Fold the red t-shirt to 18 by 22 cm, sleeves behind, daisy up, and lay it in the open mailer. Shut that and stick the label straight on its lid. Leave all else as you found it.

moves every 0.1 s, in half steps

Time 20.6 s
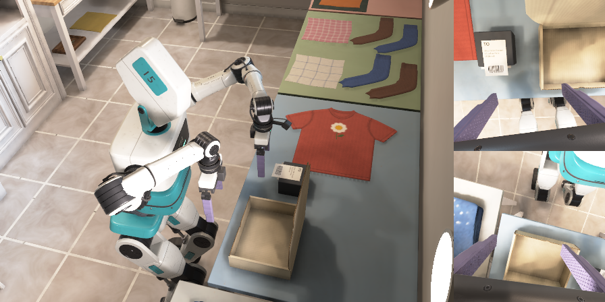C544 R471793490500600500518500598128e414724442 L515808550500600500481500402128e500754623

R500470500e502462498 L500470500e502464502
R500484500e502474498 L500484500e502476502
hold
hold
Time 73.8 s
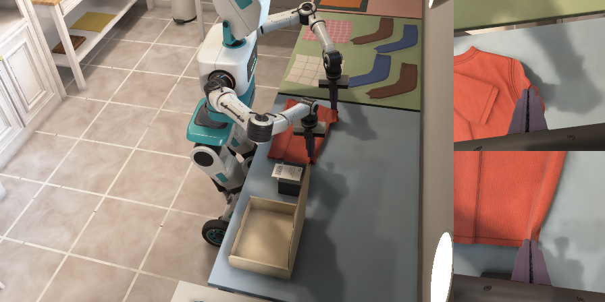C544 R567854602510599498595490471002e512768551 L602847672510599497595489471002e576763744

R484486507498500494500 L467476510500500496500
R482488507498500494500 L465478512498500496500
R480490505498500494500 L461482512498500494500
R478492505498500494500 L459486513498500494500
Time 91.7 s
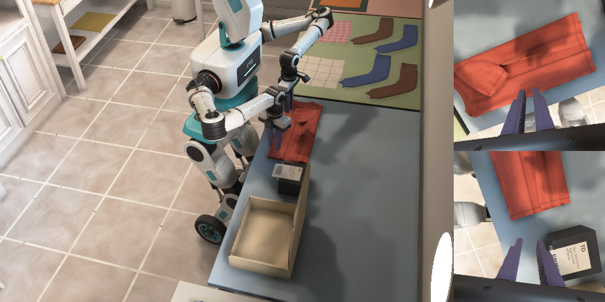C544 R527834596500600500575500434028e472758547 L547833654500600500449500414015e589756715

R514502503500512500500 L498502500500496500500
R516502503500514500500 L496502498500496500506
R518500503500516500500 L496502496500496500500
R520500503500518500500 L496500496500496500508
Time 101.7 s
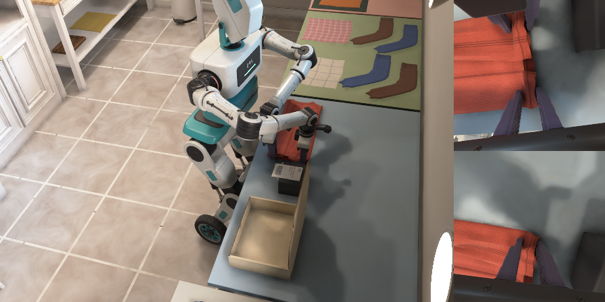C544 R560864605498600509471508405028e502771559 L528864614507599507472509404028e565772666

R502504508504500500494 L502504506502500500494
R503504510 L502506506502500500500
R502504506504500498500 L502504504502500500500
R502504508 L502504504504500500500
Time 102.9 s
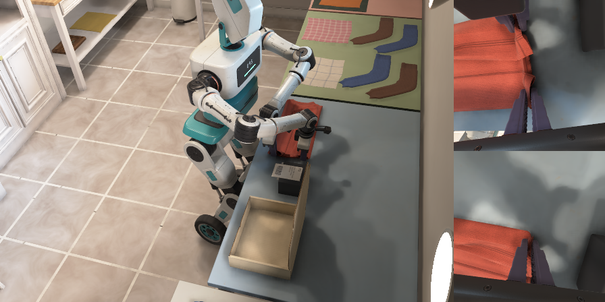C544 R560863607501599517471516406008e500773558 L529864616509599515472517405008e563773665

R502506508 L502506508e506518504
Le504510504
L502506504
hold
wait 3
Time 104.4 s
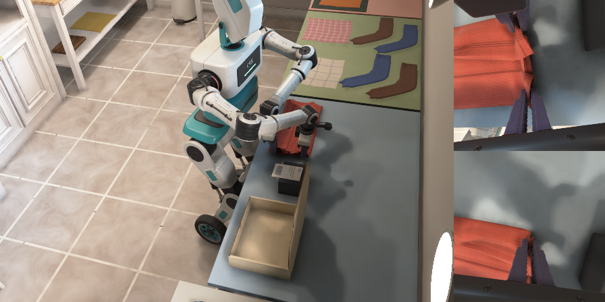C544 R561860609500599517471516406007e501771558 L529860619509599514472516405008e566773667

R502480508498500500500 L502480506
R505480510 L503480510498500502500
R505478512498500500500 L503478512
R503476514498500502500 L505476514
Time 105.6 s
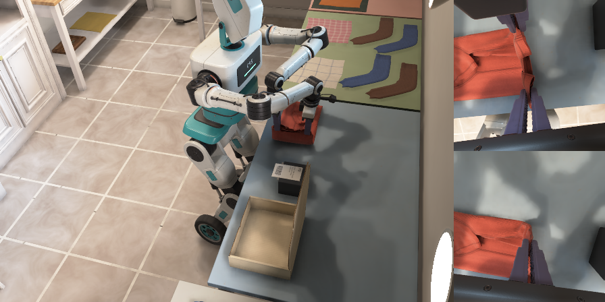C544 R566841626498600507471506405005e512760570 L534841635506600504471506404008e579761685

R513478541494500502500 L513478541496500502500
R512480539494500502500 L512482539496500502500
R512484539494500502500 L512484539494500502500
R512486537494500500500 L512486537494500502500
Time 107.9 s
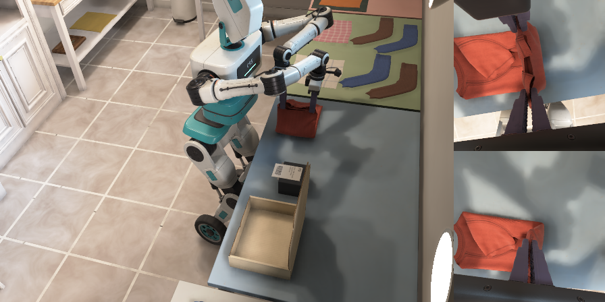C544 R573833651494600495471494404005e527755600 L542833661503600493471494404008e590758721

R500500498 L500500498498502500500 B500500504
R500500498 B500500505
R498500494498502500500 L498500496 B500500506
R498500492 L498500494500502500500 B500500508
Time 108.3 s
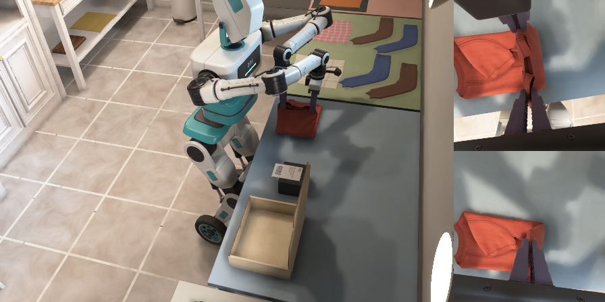C544 R574833652494600494472493404005e528755600 L542833661503600492472493404008e589758723

R497500490500504500500 L498500494 B500500510
R497500490 L500500494500504500500 B500500511
R497500488500504502500 L497500490 B500500513
R495500484500504502500 L497500488500504500500 B500500514
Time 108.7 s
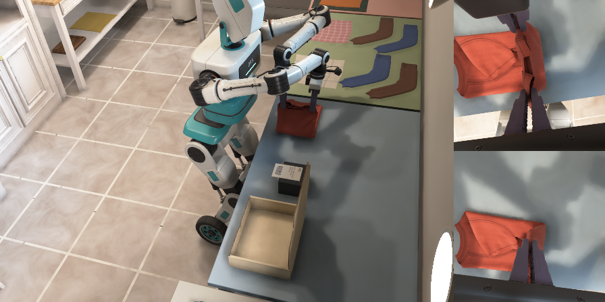C544 R574833653494600495473493404005e530755600 L542833662503600492473493404008e588758725

R495500482500504500500 L497500488500506500500 B500500515
R495500480500506500500 L497500488500506500500 B500500517
R495500478498506500500 L495500486500506500500 B500500518
R493500476498506500500 L495500484500506500500 B500500519
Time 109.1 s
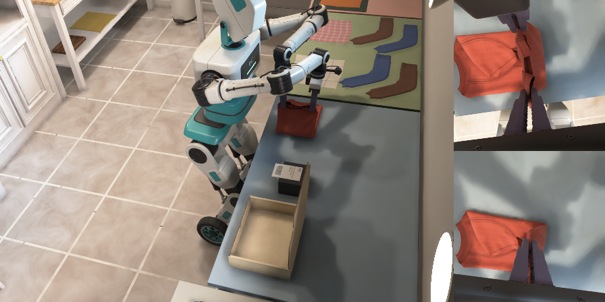C544 R574833654494600494474493404005e533754599 L542833663503600492474493404008e585759728

R492500474500508500500 L495500482500506500500 B500500520
R494500474500508500500 L495500482500508500500 B500500521
R494500472500508500500 L495500482500508500500 B500500521
R492500472500508500500 L495500480498508500500 B500500522
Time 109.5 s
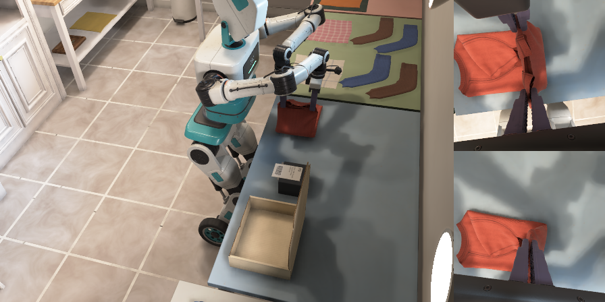C544 R574833654494600495474493404005e536753597 L543833663503600492474493404008e582759730

R492500470500508500500 L495500478498508500500 B500500523
R492500470498508502500 L495500478500508500500 B500500524
R492500468498508502500 L495500478500510500500 B500500524
R490500467500510500500 L495500478500510500500 B500500524
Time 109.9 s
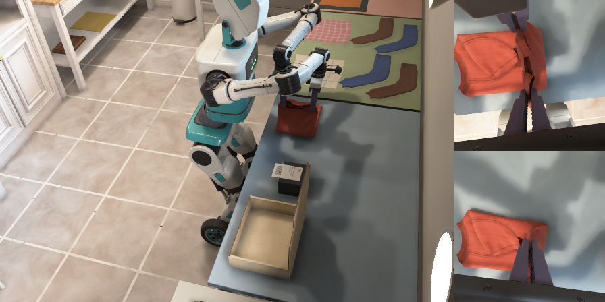C544 R575833655494600494475493403005e540753596 L543833663503600492475493404008e578759733

R490500467500510500500 L495500478500510500500 B500500524
R492500466500510500500 L495500478500510500500 B500500524
R492500466498508500500 L495500478500510500500 B500500524
R490500467498508500500 L495500476500508500500 B500500524
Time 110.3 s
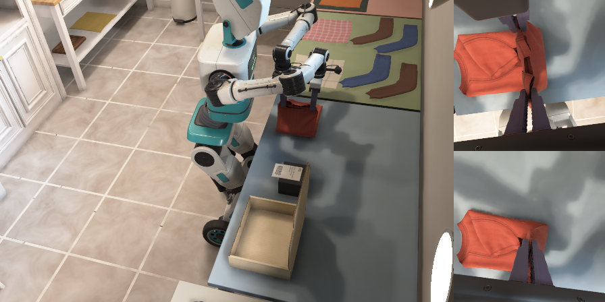C544 R574833655494600494475493403005e544752594 L543833663503600493475493404008e574759735

R490498467500510502500 L493500476498508500500 B500500524
R492498466500510502500 L495500476498510500500 B500500523
R492500466500510500500 L495500478500510500500 B500500523
R492502466500510500500 L495500478500510500500 B500500522
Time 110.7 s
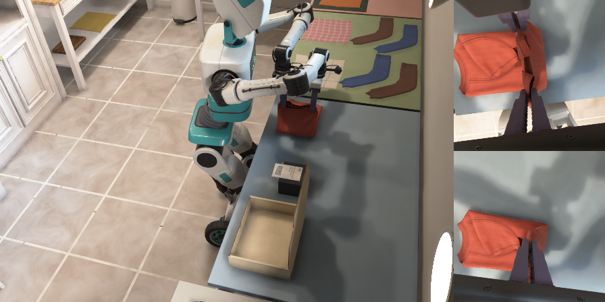C544 R574833655494600495475493403005e547751592 L543833663503600492475493404008e570760737

R492500468498508500500 L495500478500508500500 B500500522
R492500470498508500500 L495500478500508500500 B500500521
R492500470500508500500e486492473 L495500480500508500500 B500500520
R492500470500508500500e486494473 L495500480500508500500 B500500518
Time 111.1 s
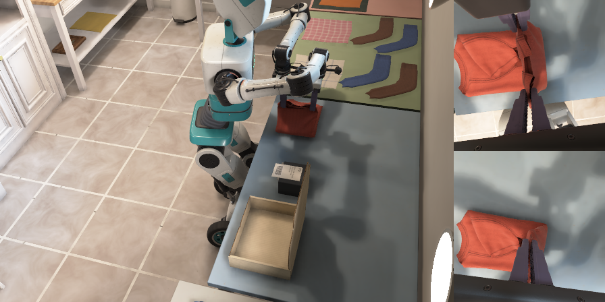C544 R574833655494600495475493403005e550750591 L543833663503600493475493403008e567760738

R492500472500508500500e486494475 L495500480498508500500 B500500517
R492500472498508502500 L495500480498508500500 B500500517
R493498476498506502500 L495498482500508500500 B500500516
R493500478500506500500 L495500484500506500500 B500500514
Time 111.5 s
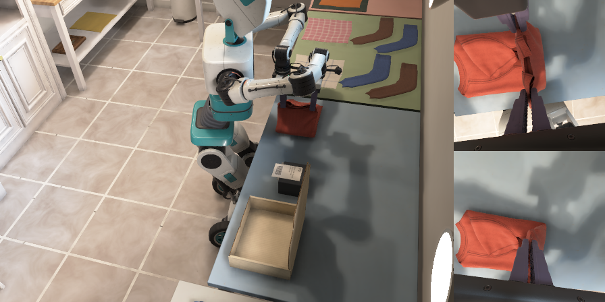C544 R574833654493600494474493404005e552749590 L543833662503600492474493404008e564760739

R495500478500506500500 L495500486500506500500 B500500512
R495500478500506500500 L497500486500506500500e499496486 B500500511
R495500482500506500500 L497500488500506500500e499496488 B500500510
R497500484500504500500 L497500490500504500500e499498490 B500500508
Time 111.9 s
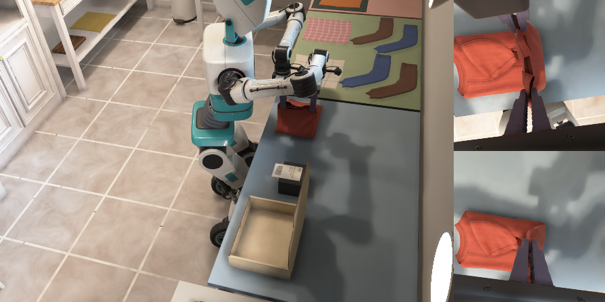C544 R574833653494600495473493404005e553749588 L542833662503600492473493404008e561760739

R497500486498504500500 L498500492500504500500e500498492 B500500507
R497500488 L498500492 B500500505
R497500490500502500500 L498500494500502500500 B500500503
R498500492500502500500 L500500494500502500500
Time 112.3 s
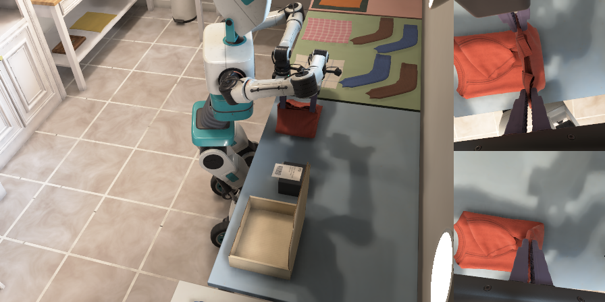C544 R574833652494600494472493404005e554749587 L542833661503600492472493404008e560760739

R498500494500502500500 L500500494500502500500
R498500496
hold
hold
hold
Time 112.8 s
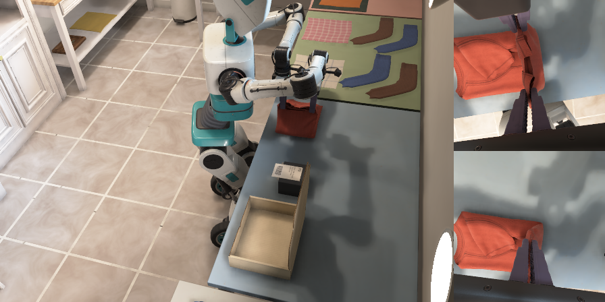C544 R573833651494600495472493404005e553749586 L542833661503600492471493404008e560760738

R502502506 L502502506
R503502510498500500500 L503502510498500500500
R505502514496500500500 L505502514496500502500
R505504516496500500500 L505502516
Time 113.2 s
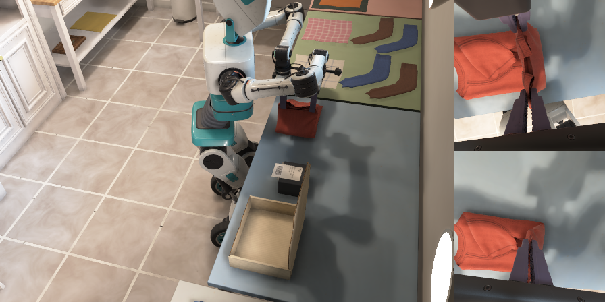C544 R574833653494600493472492404005e554749588 L543833662502600491471492405008e561761741

R505504518496500502500 L505504518496500500500
R505504518496500502500 L505506518496500500500
R507506522496500500500 L507506522496500502500
R510508525494500500500 L508508526496500502500
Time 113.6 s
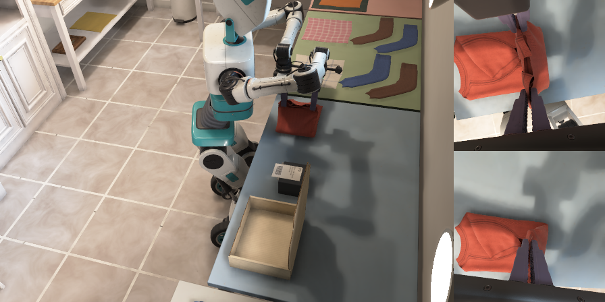C544 R575835657493599490472489405005e557750595 L544835667501599488471489405008e560762748

R510510527494500500500 L508510530494500502500
R510512531494500502500 L510512531492500502500
R512512533492500502500 L510512531492500502500
R512514533492500502500 L510514533492500502500
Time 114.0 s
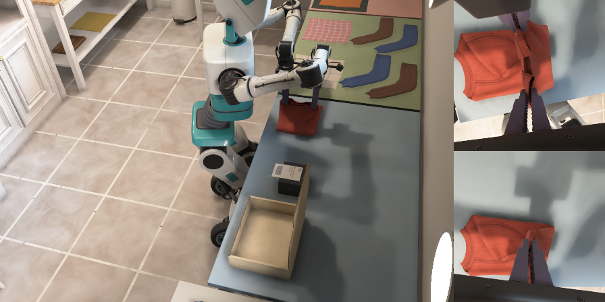C544 R578837664491598485472483405005e560751605 L546837673500598483472483406008e559766759

R510518533492500500500 L510516535492500502500
R510518535492500500500 L512518535492502502500
R512518535492500502500 L512520533492502502500
R512520533492500502500 L510522533492500502500
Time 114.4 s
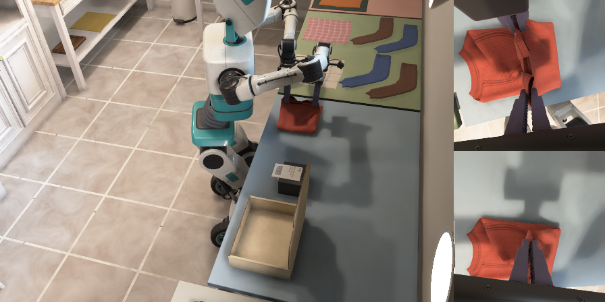C544 R580841672489597479472477407005e563755618 L548841681498597476471477407008e555771772

R510522531492498500500 L510522533492500502500
R510524531492498500500 L508522534494500502500
R510526529492500500500 L508524530494500502500
R508526526494500500500 L510526525494500502500
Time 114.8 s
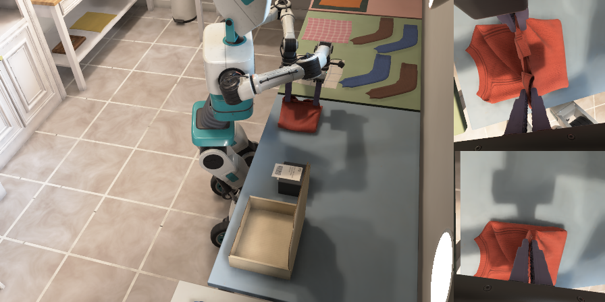C544 R582846678488595473473471408005e563760630 L550846688496596471472471409008e549776782

R507524524494500500500 L507526524494500502500
R507524522494500502500 L507524522494500502500
R505522520496500502500 L505522518494500502500
R505520516496500500500 L505520516
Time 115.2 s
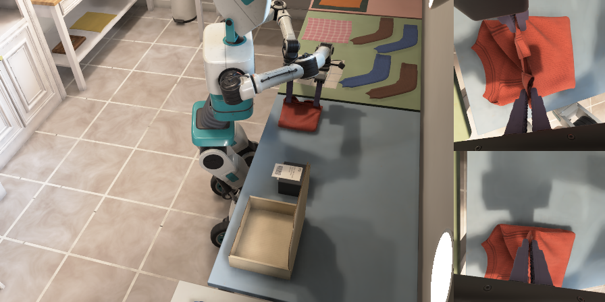C544 R583851683486594469474467409005e562766639 L552851692494594467472467410008e544780789

R505518512496500500500 L505516514496500500500
R505516512496500500500 L505514512
R503514510 L503514510498500500500
R502512508498498500500 L502512508498500500500
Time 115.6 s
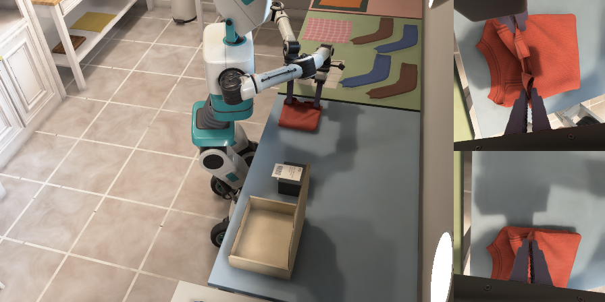C544 R584855686486593467474464411005e561770644 L553855695494593465472464411008e541782792

R502510506498500500500 L502512508
R502510506498500500500 L500510506498500502500
R502506504498500500500
hold
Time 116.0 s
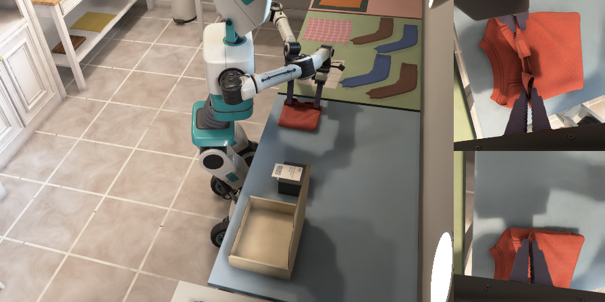C544 R585857687485593465474463411005e560772647 L553857696493593463473463411008e540783793

L500500500
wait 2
R500500502 L500500502
R500500504 L502500504
R500500506502500500500 L502502506502500500500
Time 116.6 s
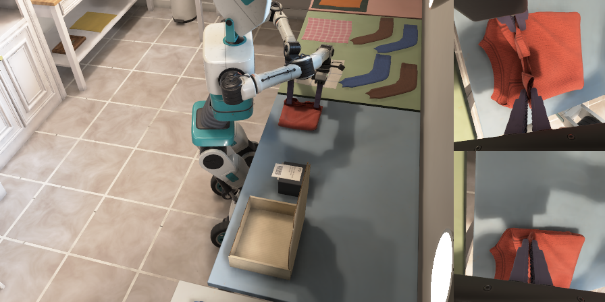C544 R585857687485593465474463411005e560772648 L553857697493593463473463411008e539783794

R502502508504500500500 L502502508
R504502508 L505502510504500498500
R503502510502500500500 L505502510e500488502
R500502508502500498500 L502500506502500500500e502492498
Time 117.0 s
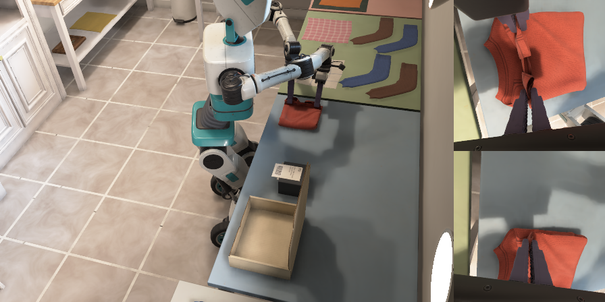C544 R585857689486593467474465410005e560773648 L554857699494594465472465411008e539782794

R502500504502500498508 L502500504502500500497e500496502
R502500504502500500500 L500500504
R502500504504500500510 L500500504504500498500
R500500504504500498505 L500500504
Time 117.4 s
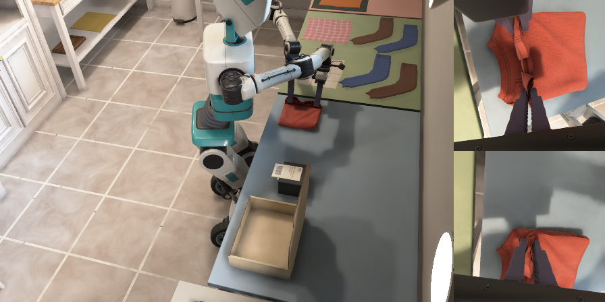C544 R586857690486594470474467409015e560772648 L554857700495594467472467410006e540782794

R502500504506500498505 L502500504506500500514
R502500508508500498500 L502500508508500498500
R502498508508500498512 L502500508508500498521
R502498506506500498500 L502498508508500498500
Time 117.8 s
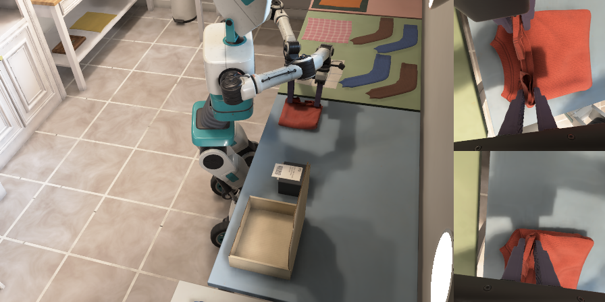C544 R586857691488596474473472408027e561771645 L554857701496596472472472408027e541781792

R502500508506500500503 L502498506506498498503
R500500506506500500500 L500500504504500498500
R500500504 L500500504504500500500
R502500504502500500500 L502500504
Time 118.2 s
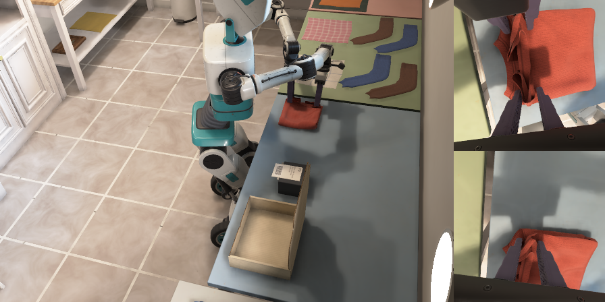C544 R586857693489597478473475407030e561770643 L555857702497597475471475407030e542780791

R502502504504500500500 L502500504502500500500
R500502506504500498500 L502502506504500498500
R502500508504500498500 L502502508506500498500
R503500510506500498500 L503502510506500498500
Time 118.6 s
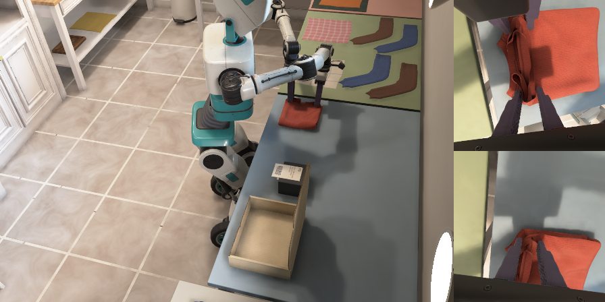C544 R587857694490598480473478406030e562770643 L555857703498598478472479407030e542779791

R503502512506502500500 L505502512506500498500
R505502514508502498500 L505502514508500498500
R505502518508500498500 L505502518508500498500
R505502518508500498500 L505502518508500498500
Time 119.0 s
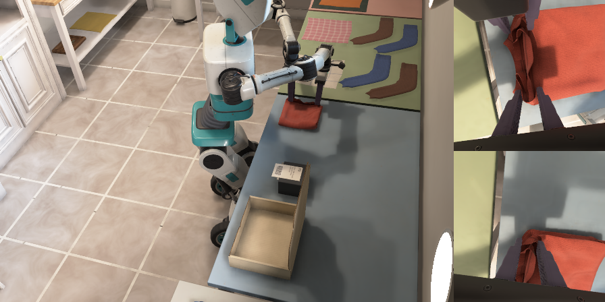C544 R588857697491599486472484405030e562770642 L556858706500599483471484406030e543778790

R505504520508500498500 L505502520508500498500
R507502520508500498500 L505502520508500500500
R507502520508500498500 L507502520508500500500
R505502520508500498500 L507502520508500498500
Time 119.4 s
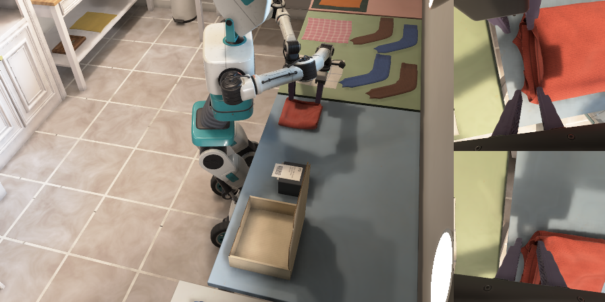C544 R589858701493599491471490405030e562771642 L557858711501599489471490405030e543777791

R505502520506500498500 L505502520506500498500
R505500516506500498500 L505500518504500498500
R505500514 L505500514504500498500
R505500512504500500500 L503500512504500500500
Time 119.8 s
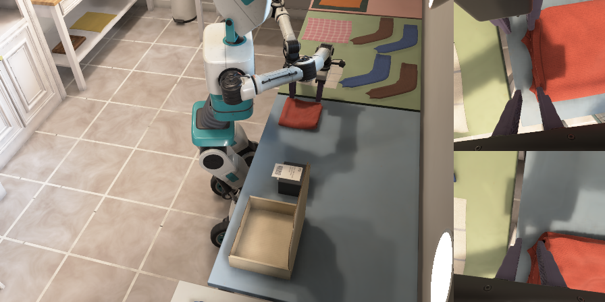C544 R590858705494600495471494404030e562772643 L559858714503600493471494405030e542777792

R503502512504500500500 L503502510504500500500
R503502510 L502502508
R502500506502500498500 L502500506502500500500
R500494500 L500494502
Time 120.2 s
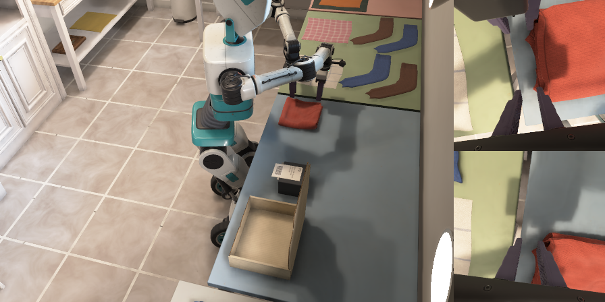C544 R591858707495600498471496404030e561772644 L559859716503600495471496404030e542777792

R500488496500500500500 L500488496
R498482494 L498482494
R498476492 L498476494
R497468490498500500500 L497470490
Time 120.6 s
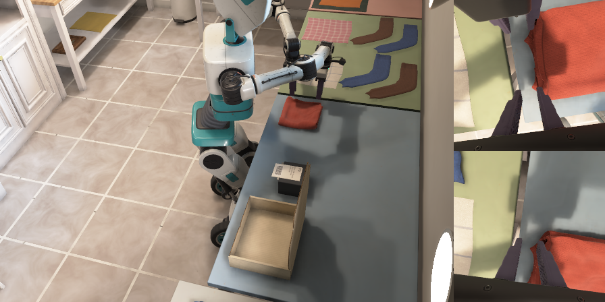C544 R590855706495600498471496404030e562770642 L559855715503600495471496404030e542775791

R497464488 L497464486498500500500
R495460486498500502500 L495460486
R495456486498500502500 L495456486498500500500
R495458488 L495458486e504474494
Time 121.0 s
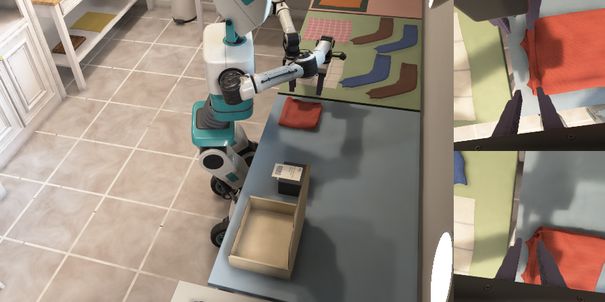C544 R590846703494600496471495404030e562764639 L558846712503600494471495404030e543771790

R497462486498500500500 L495462488498500502500e502474496
R497468488 L495468490
R498474492498500502500 L498474492498500500500
R498480494 L500480492
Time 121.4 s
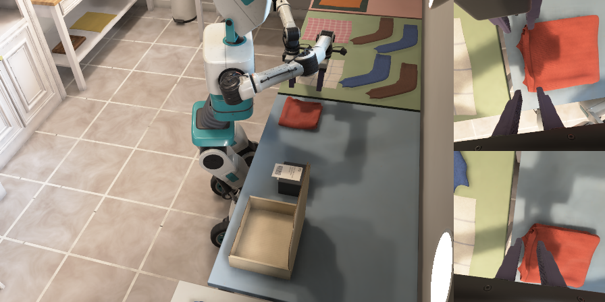C544 R589839701495600496471494404030e562760636 L557839710502600493471494404030e543767789

R498486496498500500500 L500486496
L500492498
R500498500
hold
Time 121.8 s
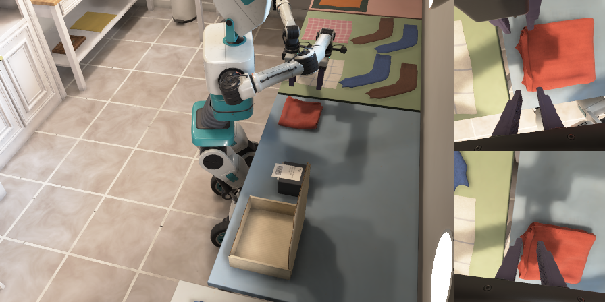C544 R589837700494600495471493404030e562759636 L557837710503600492471493405030e543766789

R500500500
R500500498
R497496490
R495492480
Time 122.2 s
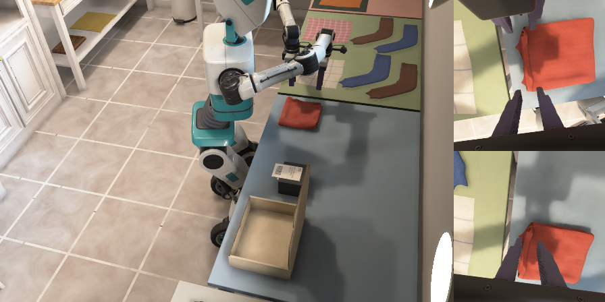C544 R588836699494600494471493404030e562759635 L557837710502600492471493405030e543766789

R494492474502500500500 L500500500502500502500
R494492474
R494490472 L500500498
R494490470e498482468
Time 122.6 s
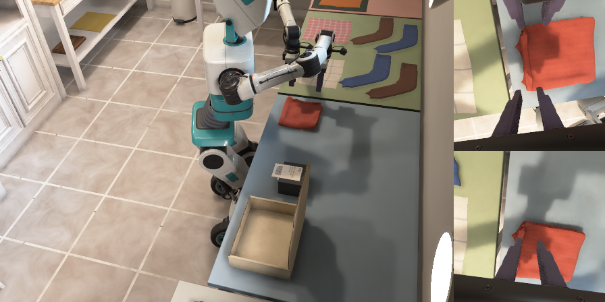C544 R587834693495600495471494404030e563756628 L557837709502600493471494405030e544766788

R494488466 L500498498502500500500
R492488462502500500500 L500498498
R489486459 L500498496502500500500
R489486455 L500500494502500500500
